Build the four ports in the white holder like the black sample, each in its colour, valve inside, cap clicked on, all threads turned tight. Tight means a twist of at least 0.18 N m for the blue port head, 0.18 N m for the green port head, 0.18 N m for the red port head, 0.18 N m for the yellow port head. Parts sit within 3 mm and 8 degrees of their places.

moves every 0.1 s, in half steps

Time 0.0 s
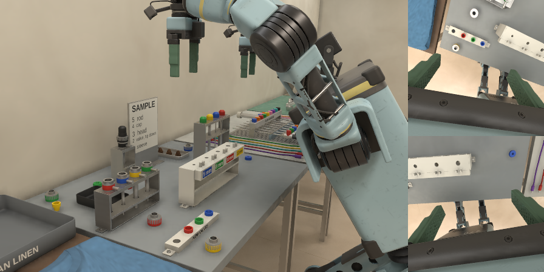C515 R539535586500600500533500594110e587513638 L490525486500600500534500594110e538502435

hold
R500494500e486510503 L500494500
R502480499e475510502 L502480499e510476503
R502466499501500502500e485486499 L502466499e517458505
R502454499e501462496 L504452499501500502500e517448507
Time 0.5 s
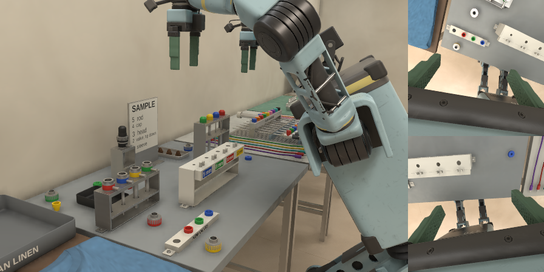C515 R540529586499600501533500594110e584513638 L490519486500600500534500594110e540497436

R502444499e505452490 L504442499e514448510
R502450499e504456492 L502448499e510452509
R500454500e504456494 L498456501e507454508
R498460501e505458496 L498460501e506456504
R498460501e505458496 L498460501e501458504
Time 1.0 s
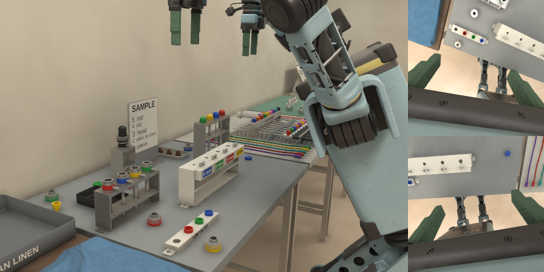C515 R540516585499600501533500594110e585500637 L491506486499600500534500594110e543484438

R498466501e506460498 L498466501e498462501
R498478501e504466501 L496480501e497468497
R496494501499500498500 L496494501499500498500e495486498
L498502501
hold
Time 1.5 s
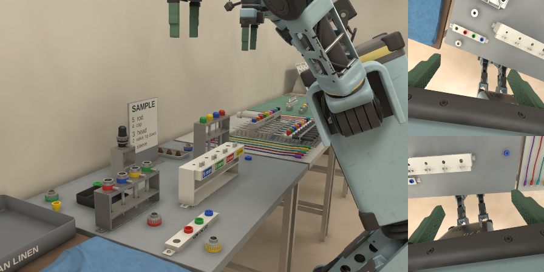C515 R539513586500600500533500594110e586494637 L490503486500600500534500594110e542478438

hold
R502498499 L502496499
hold
L497498499501498502500
L499498496501496502500
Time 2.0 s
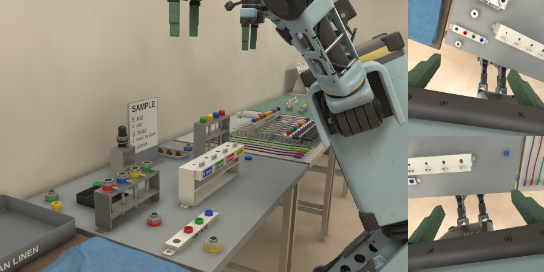C515 R539512586500600500533500594110e586494637 L490502486499600500533500595110e542478438

L499496490501492504500
L497492486504488505500
L498490482505482507500
L496490476505478509500
L495488472506474511500
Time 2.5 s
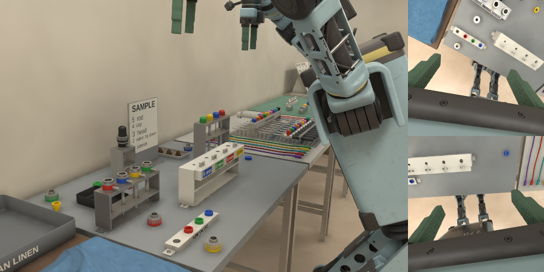C515 R539512586500600500533500594110e586494637 L489500481493600503518498598110e545478434

L495486468508472512500
L494484464511468513500
L494484460513464514500
L494484458515460514500
L494484453517458513500
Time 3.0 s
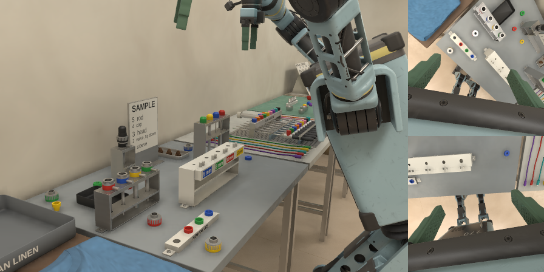C515 R539512586500600500533500594110e586494637 L487496471478597510485486598110e552479424

L495484451520456514500
L495484451524454515500
L495486449529452515500e540518450
L495486451531452515500
L495488451534452513500
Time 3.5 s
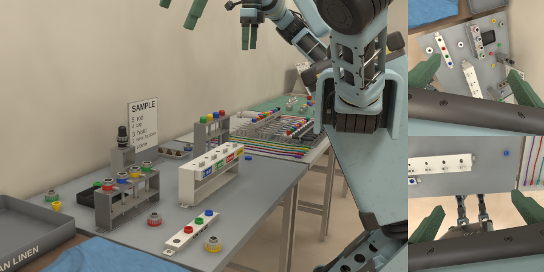C515 R539512586500600500533500594110e586494637 L486492457459589520450459576110e562484411

L496490453538452512500
L495492455542452511500
L494494460546454509500e528546454
L494494466549456508500e525548457
L495494472551458507500e522554459
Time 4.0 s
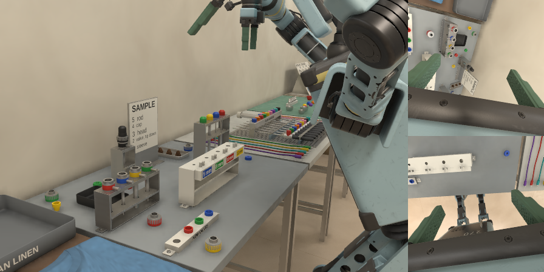C515 R539512586500600500533500594110e586494637 L485490446439572533432431525110e569496398

L495494479554462504500e514558461
L493494487558466503500e509562465
L494494496560470502500e502564470
L494496502562476502500
L489502504559482498500e481576477
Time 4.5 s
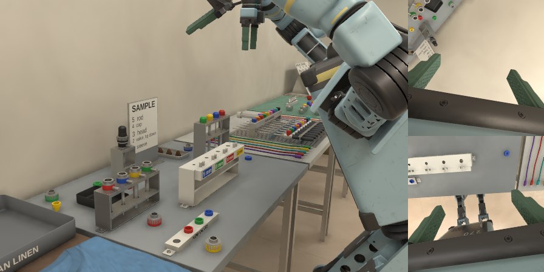C515 R539512586500600500533500594110e586494637 L483488444427548548434432467110e571514388

L474528498543492496500e471576485
L456564488517504494500e459576493
L442600486492516494500e448576501
L438618492473526497500e445566511
L443626507465532497500e441558519
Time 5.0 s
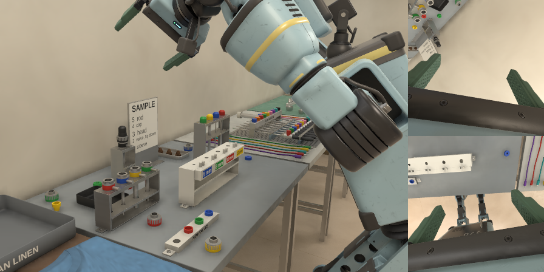C515 R539512586500600500533500594110e586494637 L470511442435550557428436474110e559534387

Re500502500 L450628522463536496500e438554524
L458620538463542498500e435546531
L465610550464546500500e436538535
L470606559464550500500e436532541
L478594565463552502500e436522546
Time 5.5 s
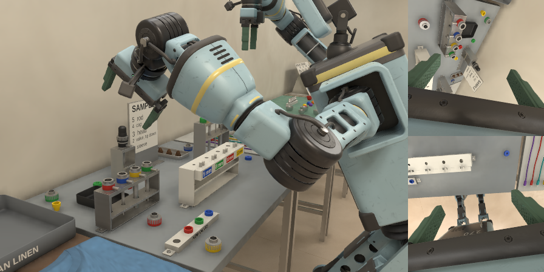C515 R539512586500600500533500594110e586494637 L460541454460571558428437527110e542546396

L486586569463552502500e439514549
L492578568465552504500e443510550
L496568567466554506500e446502551
L499560564466554506500e448496552
L502550559468552505500e453492553
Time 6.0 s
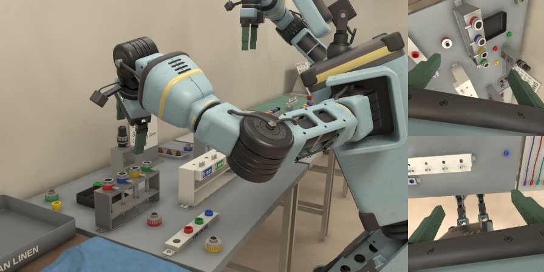C515 R539512586500600500533500594110e586494637 L458561472484587546457452576110e527548410

L503540552470550504500e458486551
L504534547470548504500e461486552
L504530541472546504500e465488550
L504524535473544503500e470482547
L504518530475540502500e475482543
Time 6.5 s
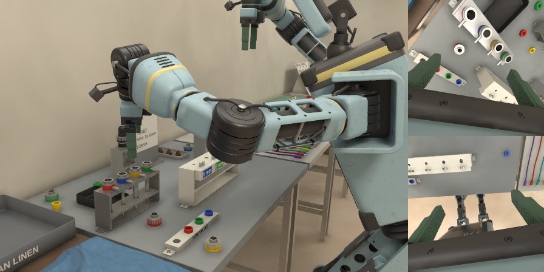C515 R539512586500600500533500594110e586494637 L459569484497597525497475597110e517544423

L504512524477536502500e478480540
L505510520477532502500e484482533
L503506516480528503500e485482531
L503504514484524502500e490484525
L501502510485520501500e491486522
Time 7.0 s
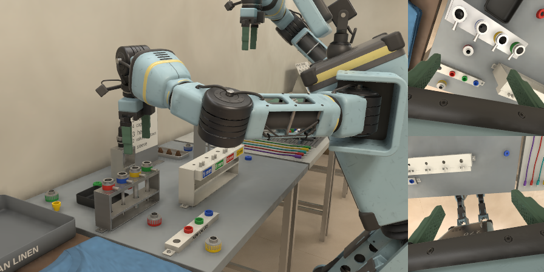C515 R539512586500600500533500594110e586494637 L460571489500600507524493597110e512539432

L501500508487516500500e491488522
L500500506489512500500e492490520
L499498503494510500500
L501500502496506501500
L501500502498502501500
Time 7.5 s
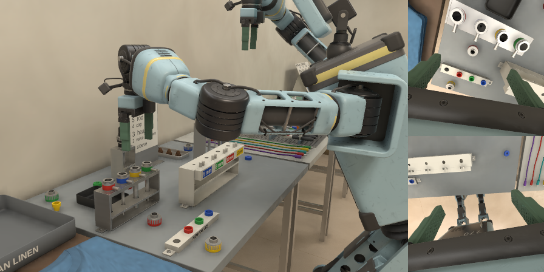C515 R539512586500600500533500594110e586494637 L460571490500600500533500594110e511537436

hold
L500500500
hold
L500502500500500500460
R502508506 L492510503500500500460
R505520513500500500460 L480520505500500500460
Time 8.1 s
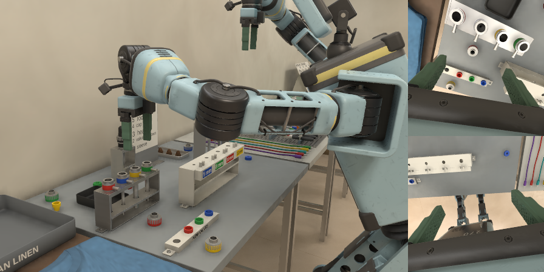C515 R540513586500600500533500594110e586495637 L459572490500600500533500594086e510537436

R506540530500500500460 L463538511500500500460
R510558545500500500460 L450554515500502500472
R513572557500500500460 L455552516
R516576558499500498464e538548554 L468536511
R516578558e543546551 L485516505
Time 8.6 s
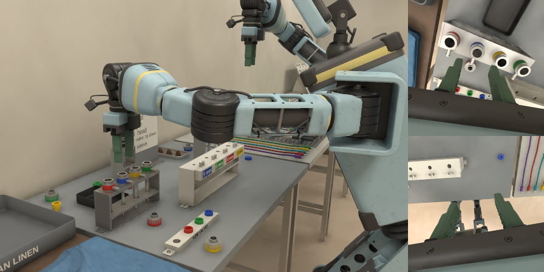C515 R542528598500600500533500594051e592505649 L449583493501600500534500594044e508541445

R517578560500500500500
R517580560
R515580561 L498500501
R515580561
R514578559 L500500500
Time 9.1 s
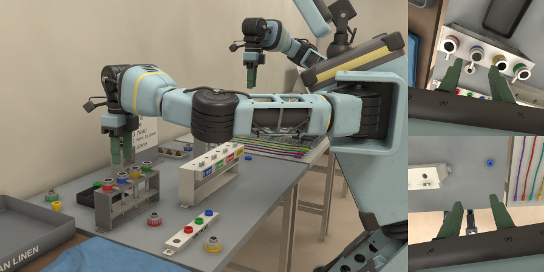C515 R546550615500600500533500594044e604520661 L448584493500600500534500594044e507541446

R515574556e551540525
R514570552e550536521
R509552539500500500500e534528513
R507534525e519516506
R502518512
